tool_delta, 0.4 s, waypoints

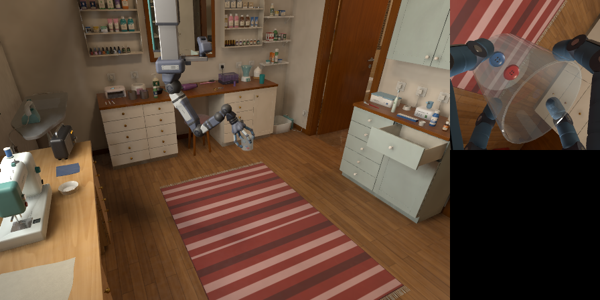R 147 806 1623, 55 81 -21, 29 -41 -86, 82, tips 0 -51 146, 47 0 146, 0 47 146, -50 -1 146. Base. Camera 1036, 0 47 88, 100 0 0

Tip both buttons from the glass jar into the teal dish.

R500501500500500500486t500516497i475503494m502477495r526501494 B471516489
